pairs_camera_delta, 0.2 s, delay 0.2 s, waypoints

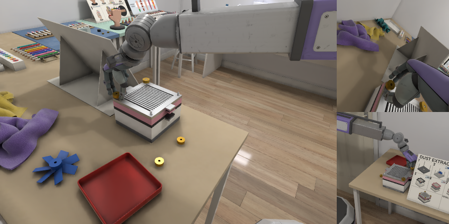R -162 -60 648, -4 82 57, -75 -40 52, 32, tips 16 24 122, 24 71 123, 6 70 123, -8 28 69, -17 30 61. Base. Camera 1216, 5 -81 -58

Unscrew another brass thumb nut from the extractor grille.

rotation rx=-1.3 ry=+38.5 rz=+27.3 grip=-1 thumb thumb_x=-1 thumb_y=+0 thumb_z=+0 index index_x=+0 index_y=+0 index_z=+0 middle middle_x=+0 middle_y=+1 middle_z=+0 ring ring_x=-1 ring_y=+2 ring_z=+7 little little_x=-1 little_y=+2 little_z=+8 | base forward=+0 left=+0 turn_left=+0.0
